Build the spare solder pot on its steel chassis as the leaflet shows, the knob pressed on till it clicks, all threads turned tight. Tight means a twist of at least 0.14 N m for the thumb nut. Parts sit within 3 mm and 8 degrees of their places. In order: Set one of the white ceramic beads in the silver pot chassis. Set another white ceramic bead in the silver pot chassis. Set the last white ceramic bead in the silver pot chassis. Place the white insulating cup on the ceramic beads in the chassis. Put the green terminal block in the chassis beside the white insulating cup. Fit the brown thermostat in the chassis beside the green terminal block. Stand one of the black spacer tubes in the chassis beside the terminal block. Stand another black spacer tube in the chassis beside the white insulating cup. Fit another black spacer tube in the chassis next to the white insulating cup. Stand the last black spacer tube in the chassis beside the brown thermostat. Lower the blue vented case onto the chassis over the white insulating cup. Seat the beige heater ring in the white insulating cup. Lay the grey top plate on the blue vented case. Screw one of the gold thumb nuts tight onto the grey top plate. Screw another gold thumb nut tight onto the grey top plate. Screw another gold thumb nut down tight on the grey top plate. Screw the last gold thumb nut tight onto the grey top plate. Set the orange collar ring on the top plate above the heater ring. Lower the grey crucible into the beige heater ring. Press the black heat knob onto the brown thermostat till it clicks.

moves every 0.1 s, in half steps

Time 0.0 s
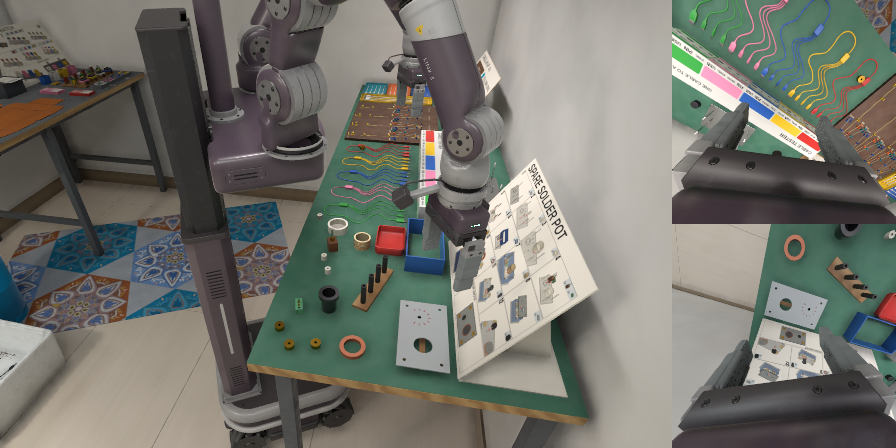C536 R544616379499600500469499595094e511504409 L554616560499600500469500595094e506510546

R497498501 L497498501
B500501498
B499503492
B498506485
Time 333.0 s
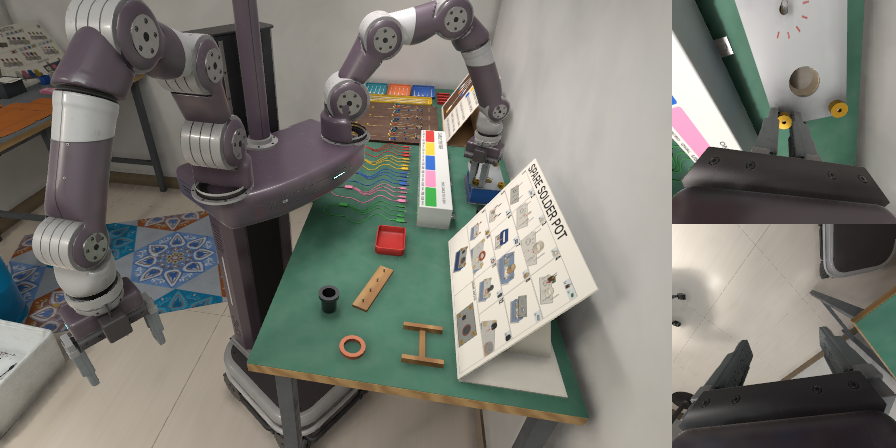C536 R416640353500600501570499572094e427529395 L603656517499600499576500435019e564541513

L500500500500600500510
L500500500500562500508
hold
L498500499498502499500
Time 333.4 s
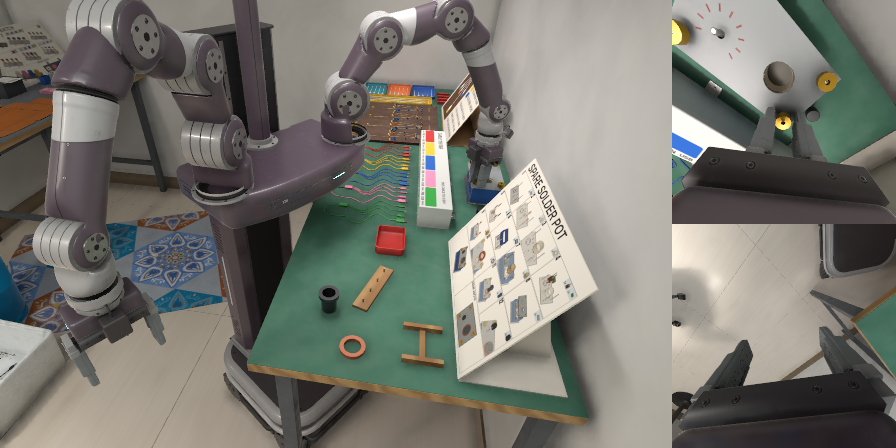C536 R416640353500600501570499572094e427529395 L603656517499600500537500407027e564542513

L497500501498492499500
L499498502500454500500
L499498502500414500500
L499498502500394500500
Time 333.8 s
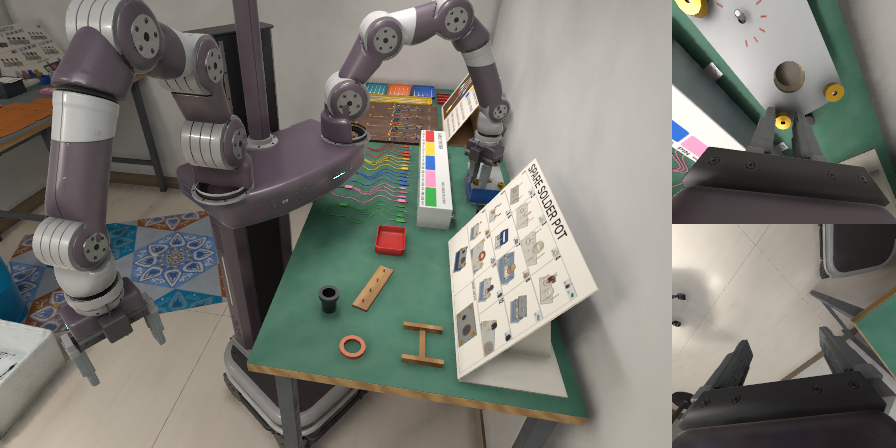C536 R416640353500600501570499572094e427529395 L603656517500600499566500425027e564541513

L499500502500392500500
L500500500500392500500
L498498499500392500500
L499498502500390500500
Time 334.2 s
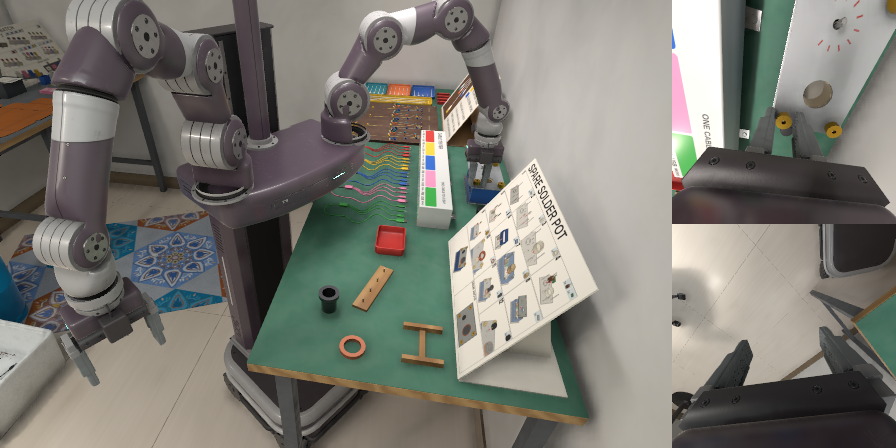C536 R416640353500600501570499572094e427529395 L603656517500600499600500496027e564541513

L499498502499390502500
L499498502499392502500
L499498502500392500500
L500500500500390500500
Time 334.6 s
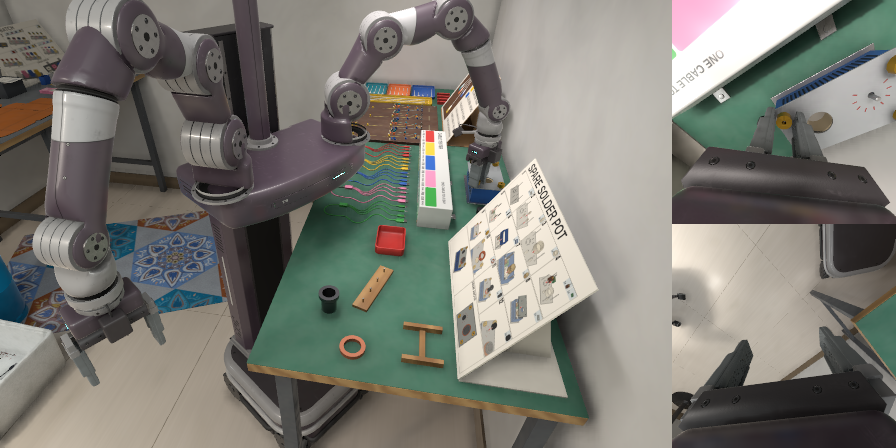C536 R416640353500600501570499572094e427529395 L603656517500600500570500571027e564541513

L500500500500392500500
L499498502500392500500
L497498501500390500500
L497498501500392500500
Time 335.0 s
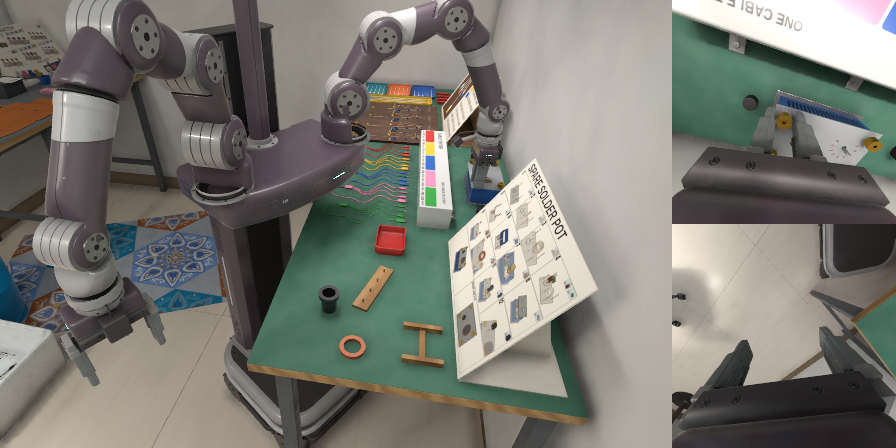C536 R416640353500600501570499572094e427529395 L603656517500600500496500600027e564541513

L500498500500392500500
L500498500500390500500
L499500502500390500500
L499500502498392499500
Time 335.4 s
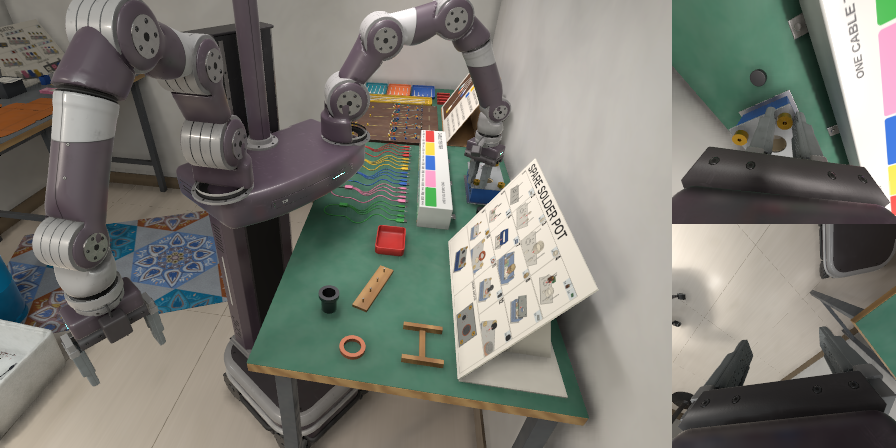C536 R416640353500600501570499572094e427529395 L603656517499600500424499565027e564542513

L497500501498392499500
L497498501500392500500
L500498500500392500500
L500498500500390500500
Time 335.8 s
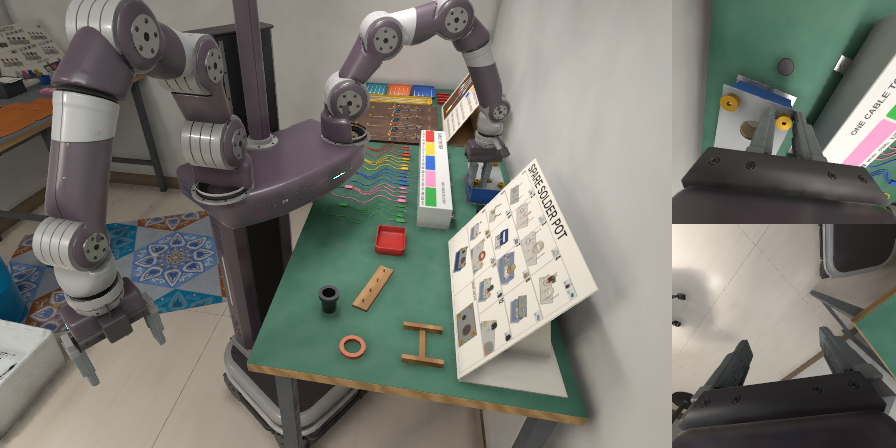C536 R416640353500600501570499572094e427529395 L603656517499600500401499489027e564542513

L499498502500390500500
L499498502500392500500
L500500500500392500500
L498500499500392500500
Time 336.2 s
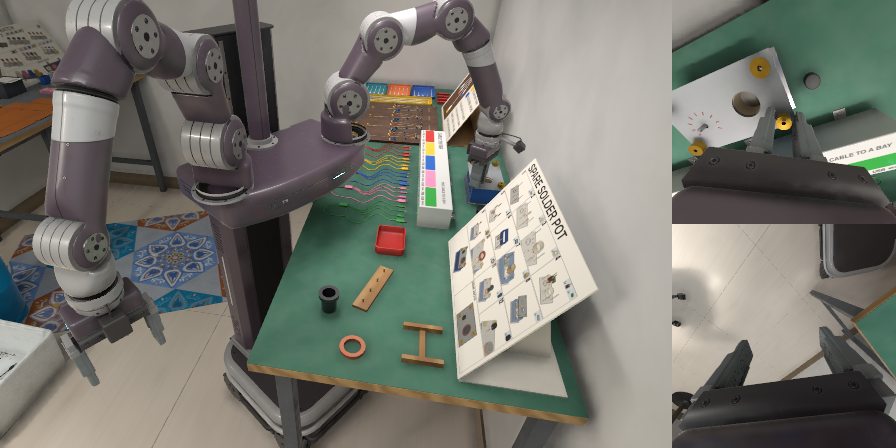C536 R416640353500600501570499572094e427529395 L603656517499600499441499419027e564542513

L497498501500398500500
L499498502500438500500
L499498502500478500500
hold
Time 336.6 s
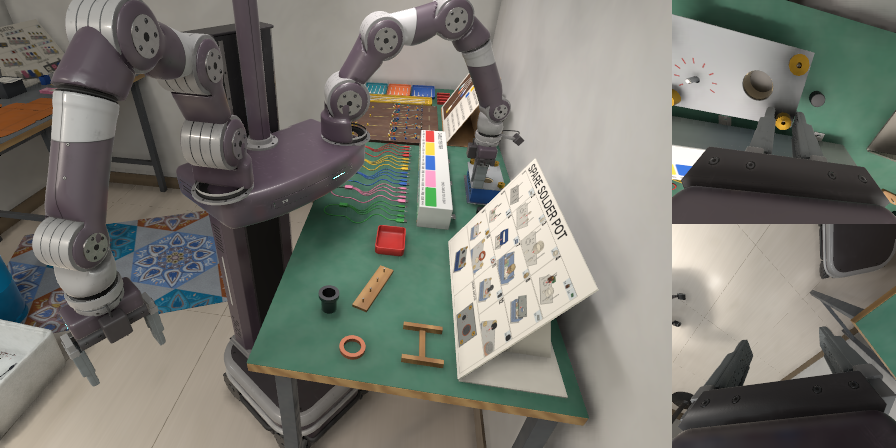C536 R416640353500600501570499572094e427529395 L603656517499600499486499401027e564542513

L500498500501502498473
hold
L500500500500500500500
hold
hold
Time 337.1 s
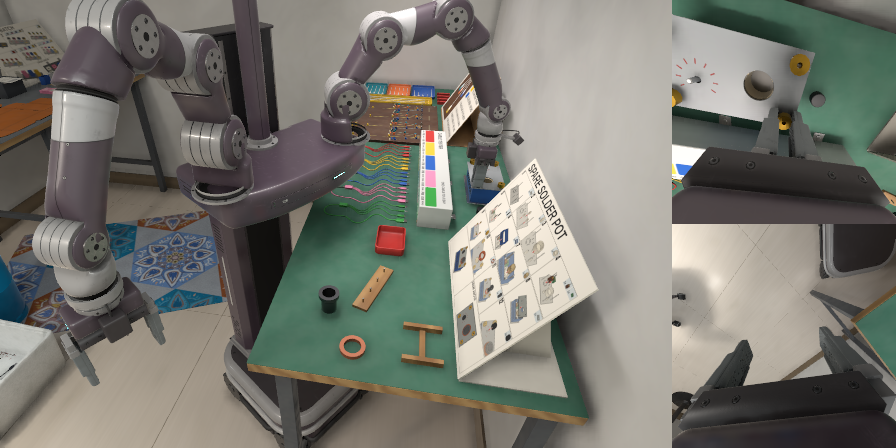C536 R416640353500600501570499572094e427529395 L603656517499600499486499401019e564542513

hold
L500500500500546500500
L500500500500592500500
L500500500500608500500
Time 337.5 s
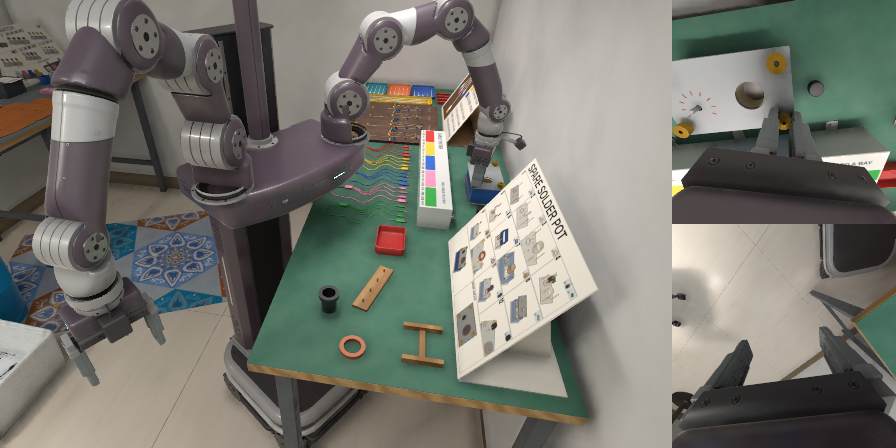C536 R416640353500600501570499572094e427529395 L603656517499600500445499417019e564542513

L499500502500608500500
L499500502498608499500
L499500502498608499500
L499500502500608500500
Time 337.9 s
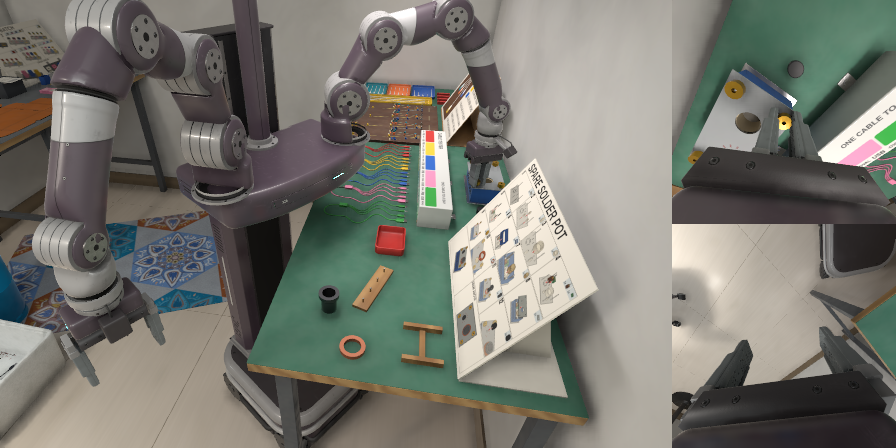C536 R416640353500600501570499572094e427529395 L603656517499600499401499483019e564541513

L500498500500608500500
L500498500500610500500
L500498500500610500500
L500498500500610500500
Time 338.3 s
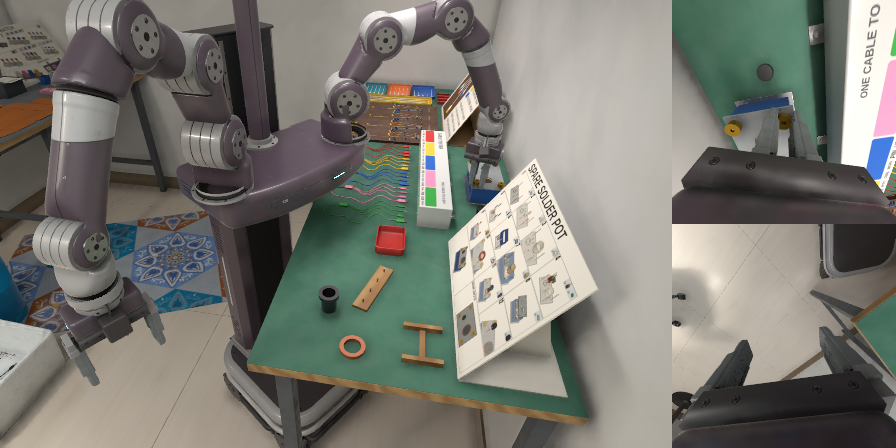C536 R416640353500600501570499572094e427529395 L603656517499600500421499561019e564541513

L500498500500608500500
L500498500500608500500
L500498500500610500500
L500498500500610500500
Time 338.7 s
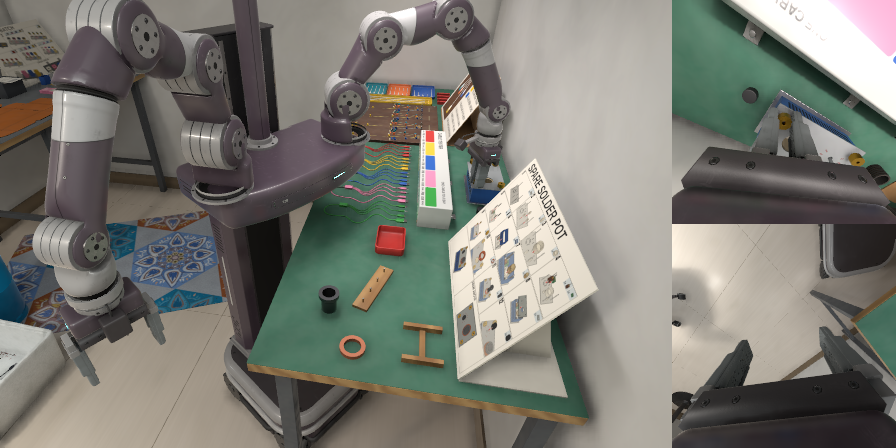C536 R416640353500600501570499572094e427529395 L603656517499600500491500600019e564541513

L500498500500608500500
L500498500500608500500
L500498500500608500500
L500498500498608499500
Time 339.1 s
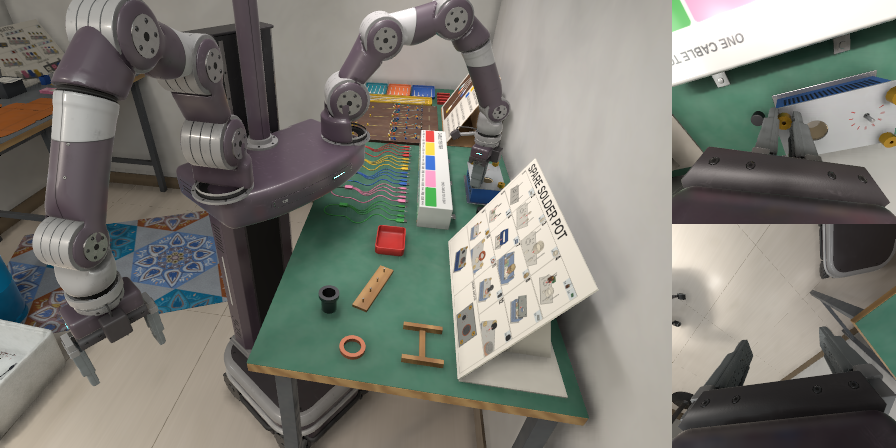C536 R416640353500600501570499572094e427529395 L603656517499600500567501575019e564541513

L500498500498610499500
L500498500500608500500
L500498500500608500500
L500498500500608500500
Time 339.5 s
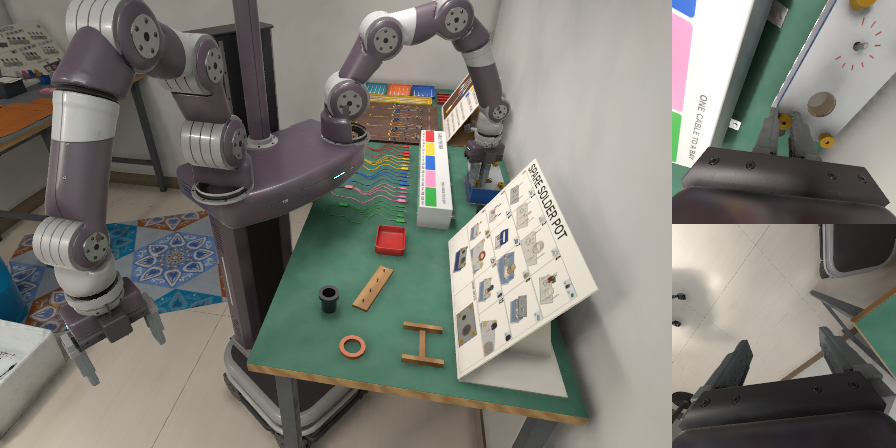C536 R416640353500600501570499572094e427529395 L603656517499600500600501502018e564542513

L500498500498610499500
L500498500498610499500
L500498500500608500500
L500498500501608498500
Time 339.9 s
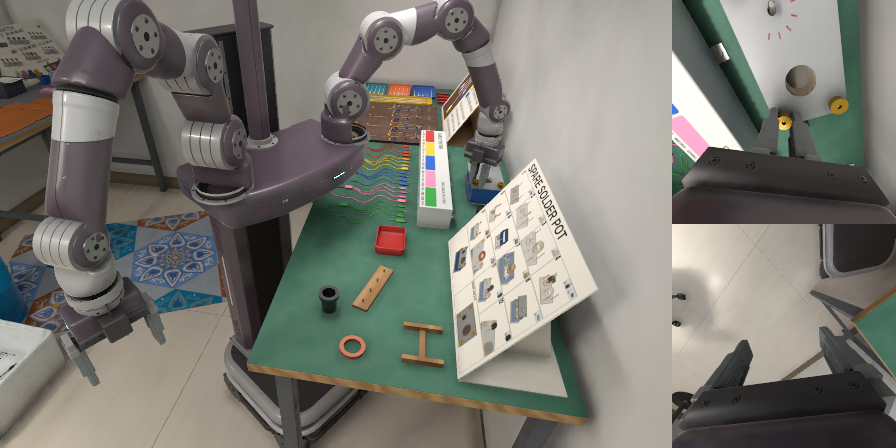C536 R416640353500600501570499572094e427529395 L603656517499600499569500428018e564542513

L498498499499600497510
L498498499498562499508
L497498501500522500500
L499498502500504500500
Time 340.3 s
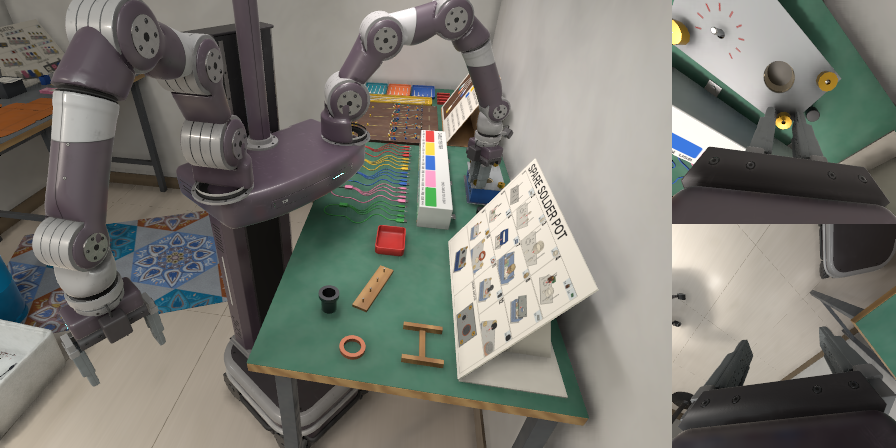C536 R416640353500600501570499572094e427529395 L603656517499600499537500407026e564541513

L499500502500492500500
L499500502500454500500
L500498500500414500500
L500498500500394500500
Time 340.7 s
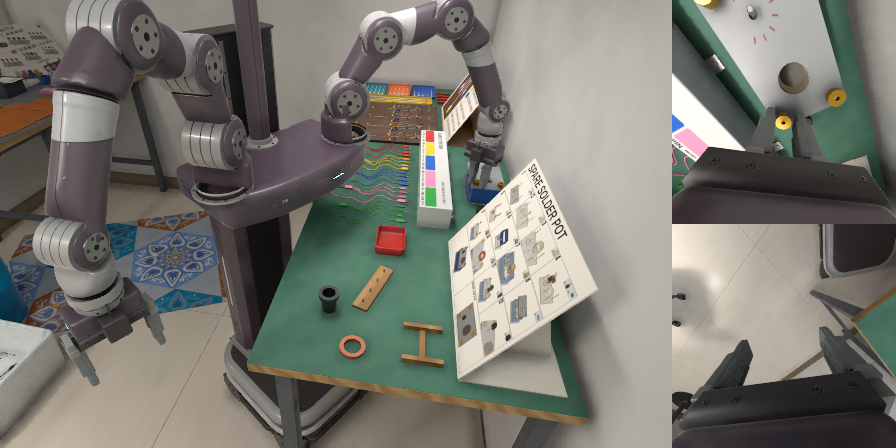C536 R416640353500600501570499572094e427529395 L603656517499600499573500432026e564541513

L499498502500392500500
L497500501500392500500
L497500501500390500500
L499498502500390500500
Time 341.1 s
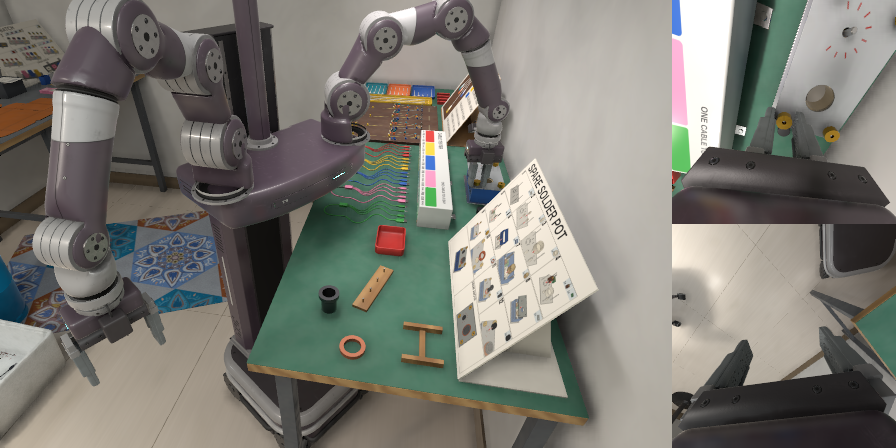C536 R416640353500600501570499572094e427529395 L603656517500600499600500507026e564541513

L500498500500390500500
L500498500500392500500
L499498502500392500500
L499498502500390500500
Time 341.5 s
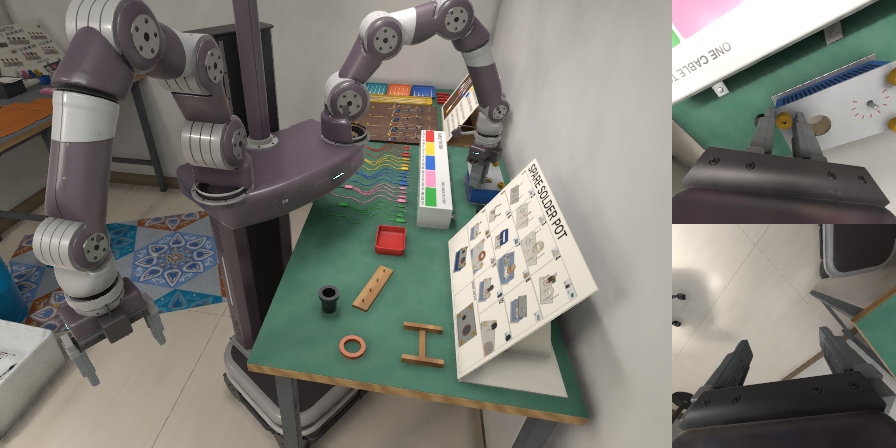C536 R416640353500600501570499572094e427529395 L603656517500600500563500578026e564541513

L499500502499390502500
L500500500499390502500
L500498500500392500500
L497498501500392500500
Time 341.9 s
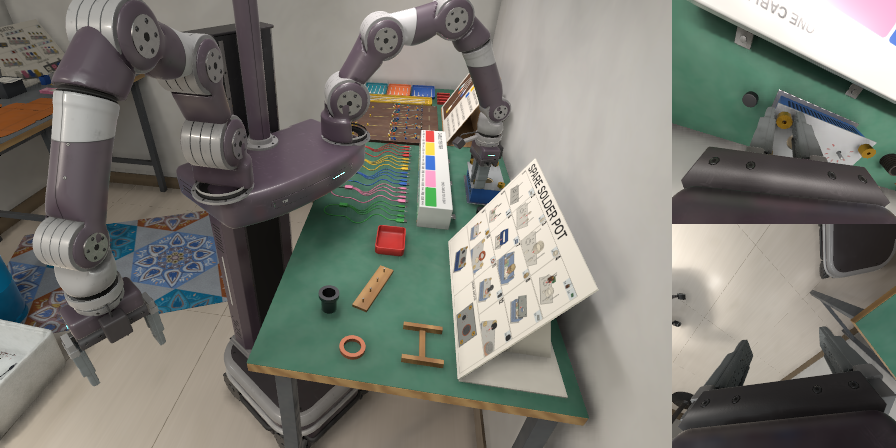C536 R416640353500600501570499572094e427529395 L603656517499600500485500599026e564542513

L497498501500392500500
L499498502500392500500
L500498500500392500500
L499500502500392500500
